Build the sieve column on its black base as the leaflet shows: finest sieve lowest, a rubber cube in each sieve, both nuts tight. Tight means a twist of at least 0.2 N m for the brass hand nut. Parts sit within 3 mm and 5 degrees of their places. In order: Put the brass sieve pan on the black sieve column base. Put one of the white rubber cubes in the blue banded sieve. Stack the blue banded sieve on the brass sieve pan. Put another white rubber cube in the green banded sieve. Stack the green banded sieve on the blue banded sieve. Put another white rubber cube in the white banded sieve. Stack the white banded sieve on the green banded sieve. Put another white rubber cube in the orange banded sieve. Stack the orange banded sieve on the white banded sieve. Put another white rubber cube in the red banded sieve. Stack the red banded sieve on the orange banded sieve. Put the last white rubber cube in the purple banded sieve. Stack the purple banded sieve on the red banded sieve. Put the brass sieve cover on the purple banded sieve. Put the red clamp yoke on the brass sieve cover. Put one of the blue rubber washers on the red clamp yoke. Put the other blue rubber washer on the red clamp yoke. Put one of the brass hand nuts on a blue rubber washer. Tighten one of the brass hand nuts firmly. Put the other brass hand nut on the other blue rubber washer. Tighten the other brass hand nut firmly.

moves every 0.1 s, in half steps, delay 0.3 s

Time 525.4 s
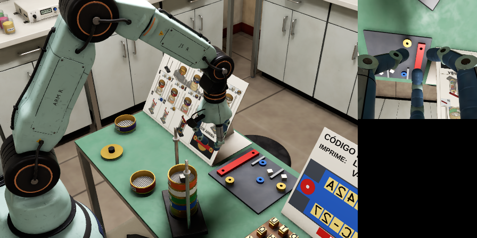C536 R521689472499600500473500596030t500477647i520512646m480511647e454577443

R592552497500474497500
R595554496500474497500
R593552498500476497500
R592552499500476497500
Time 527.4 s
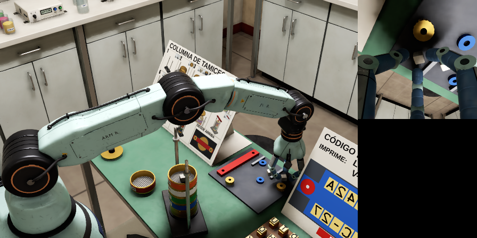C536 R574726474500600500431500572024t500480646i517510646m483510646e495635449

Rt500499501i501501501m499500501
Rt500502499i497498498m504498498
Rt500503501i497499501m503498501
hold
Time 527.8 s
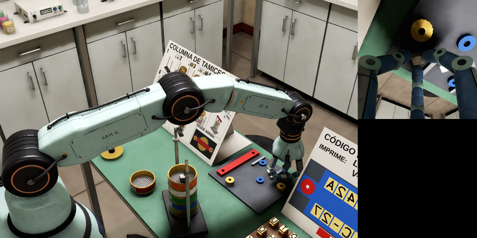C536 R574727474500600500431500572020t500482646i515509646m485509646e495634450

Rt500501501i498499501m498501501
Rt500498500i496497500
Rt500502499i499499499m502499499
Rt500506498i496497498m507496498
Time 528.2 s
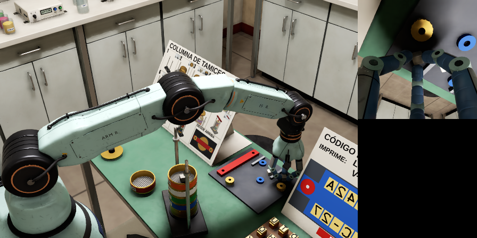C536 R574727474500600500431500572016t500483647i513508647m486508647e495634450

Rt500506498m506496498
Ri496497498
hold
R500490500m505497497
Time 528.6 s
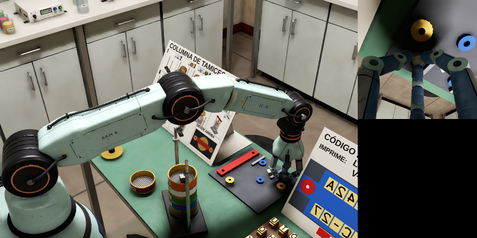C536 R574727474500600500431500572014t500484647i512507646m487508647e495634450

R500472500i496497497
R487454502500504500500i495497497m505496497
R464444508500512500500t500505498
R437448513500518500500
R415462517500524500500
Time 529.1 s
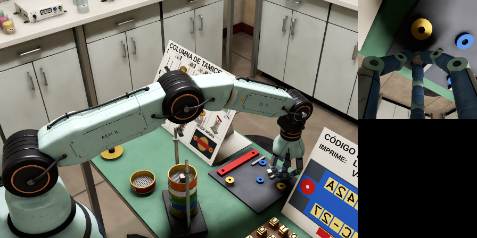C536 R573723474500600500431500573013t500484647i512507646m488508646e494630449

R402474519500528500500t500506497i494497497m506495497
R399480522501528501500
R398488527500528503500
R401494529500528503500m507495497
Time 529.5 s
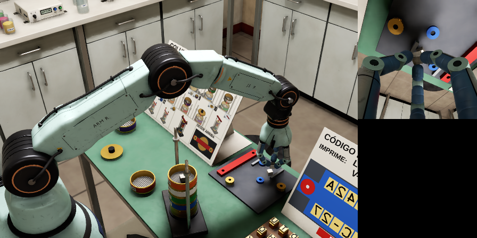C536 R559713477501600500443500582013t500484647i512507646m488508646e483608451

R402500531500528503500
R401504532500528503500
R401506529500526500500t500501500
R399508522500524500500t500499503i501501503m500501503
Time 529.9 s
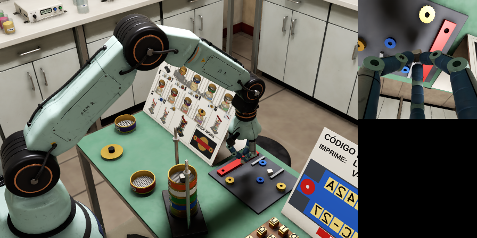C536 R540711482501600500460500591005t500488645i508505644m491505645e474597452

R399508511500522503500t500500503
R398508500500522503500t500501502i500500502m502500502
R397506488501522501500t500505500i497498500m504498500
R398506478501520501500t500505500i496498500
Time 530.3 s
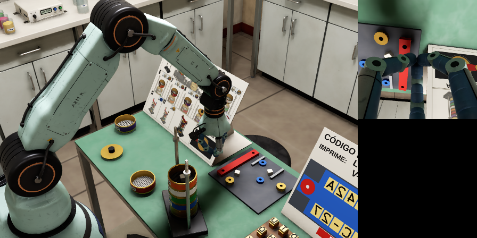C536 R518712488501600500479500598002t500490645i508504644m493504645e463588455

R401506473500518503500t500505500i496498500m503498499
R401506470500518503500t500504497i495497497m507496496
R402506468500518500500t500508496i491495495m510493494
R403504467500516500500i491495495
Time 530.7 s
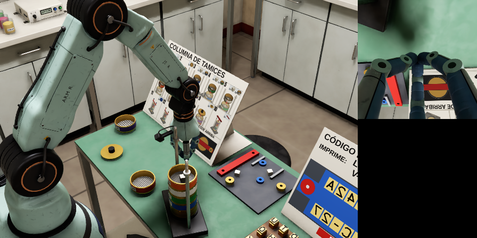C536 R493713485501600500497500600000t500492648i507504647m494504648e450578453

R412504469500516503500
R429504474500512503500
R455502481500508503500
R481500491
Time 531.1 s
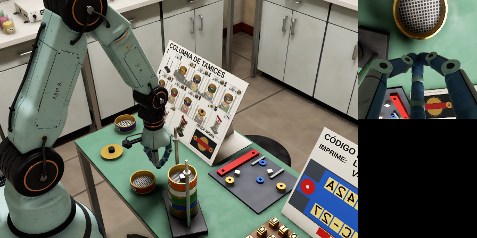C536 R471714478501600500510500600000t500493647i507504647m494504647e441573450

R496502499
hold
R500500500
R513498504500506500500t500505497i493496496m508495495
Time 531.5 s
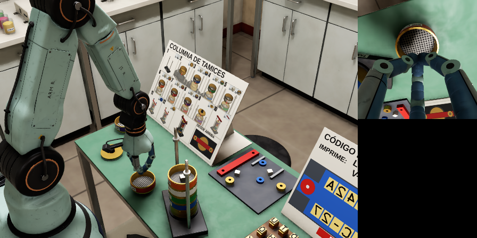C536 R463715474500600500515500599000t500493647i506504647m494504647e438572449

R536500511500516500500t500496499i501501498m499500498
R558500517500526500500t500488499i510506499m489506499
R572500519500532500500t500485500i513508500m486508500
R577500519500534500500
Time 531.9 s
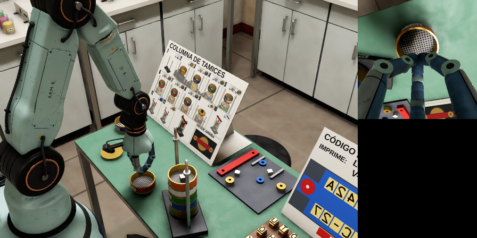C536 R464715475500600500517500599000t500493647i507504647m494504647e439572449

R582502517499536499500
R580502516499536499500
R581500514501536499500
R583500510501534499500
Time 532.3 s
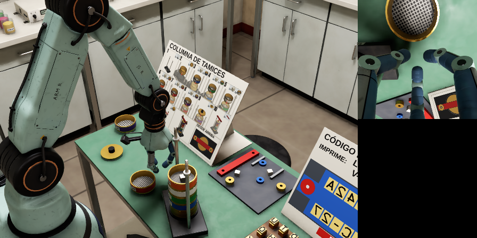C536 R481715479499600500541500591027t500478647i518511647m481511647e448577452

R584500506500536500500
R584500503499536499500
R588498498500536497500
R586498494501534499500
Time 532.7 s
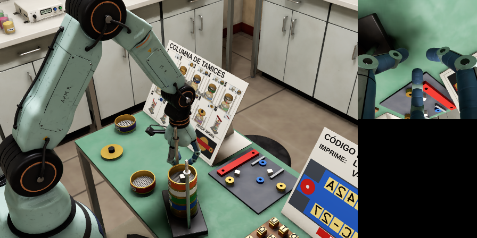C536 R497715482500600500562500579030t500477647i520512647m480512647e455581453

R585500493501536499500
R586504494500536497500
R586508494499536499500
R576514496500532500500
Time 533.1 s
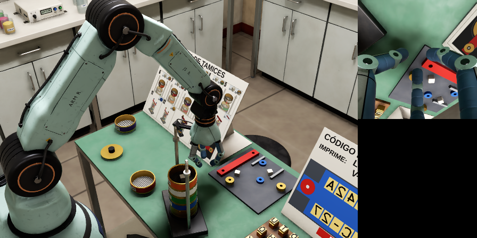C536 R515715482499600500580501560030t500477647i520512647m480512647e464587453

R561516498501526499500
R540512498500516497500
R517506499500508497500
R503500500
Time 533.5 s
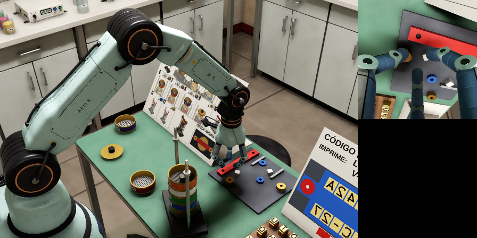C536 R533717481499600500593501536030t500477647i520512647m480512647e473596453

hold
hold
R504518501500494500500t500498500i502501500m498501500
R506534503500490500500
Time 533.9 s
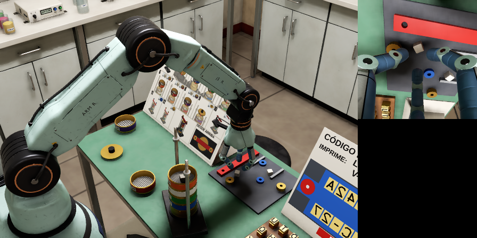C536 R538718480500600500596500529030t500477647i520512647m480512647e476600453

R504534501
R503524500
R500520500
R500518500
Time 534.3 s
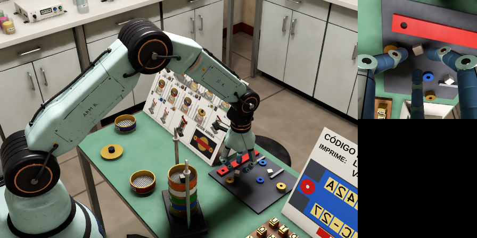C536 R539723481500600500594500533034t500475647i521513647m478512647e478603454

R500510500
hold
hold
Rt500506500i495497500m506497500
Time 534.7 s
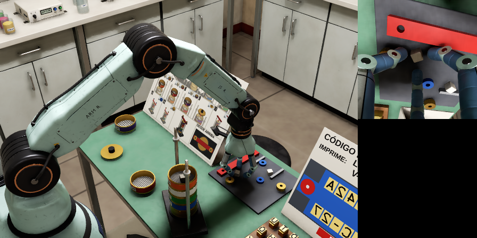C536 R539727481500600500594500533034t500475647i522513647m478513647e480605454

hold
Rt500506500i495497500m506497500
Rt500505499i495497499m505497499
Ri495497498m505497498
Rt500506497i492495496m508495496
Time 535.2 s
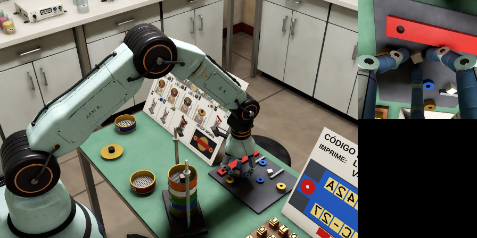C536 R539727481500600500594500533026t500480647i519511647m482511647e480605454

Rt500504498i496497498m504497498
hold
Ri497496499m502499499
hold
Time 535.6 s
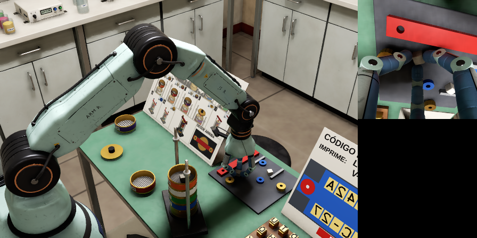C536 R539727481500600500594500533016t500483646i514509646m488507646e480605454

hold
hold
hold
R503498500
